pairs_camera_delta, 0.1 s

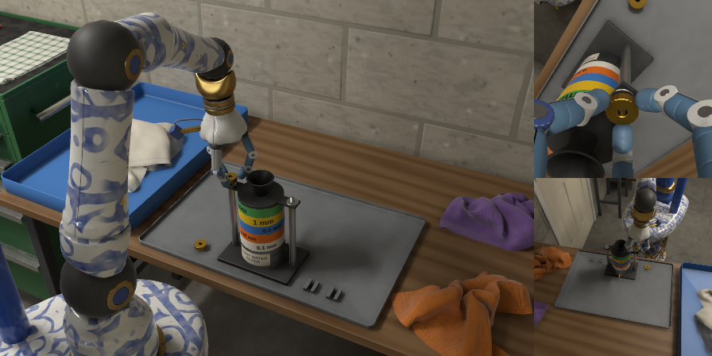R -75 -8 1235, 9 83 55, 34 -55 77, 26, tips 0 -21 146, 18 10 146, -19 10 147. Base. Camera 912, -3 -81 -58

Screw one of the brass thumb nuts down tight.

position x=+0 y=-4 z=-3 rotation rx=-2.4 ry=-22.4 rz=-15.0 grip=+2 thumb thumb_x=+0 thumb_y=-1 thumb_z=+0 index index_x=+1 index_y=+1 index_z=+0 middle middle_x=-1 middle_y=+1 middle_z=+0 | base forward=+0 left=+0 turn_left=+0.0
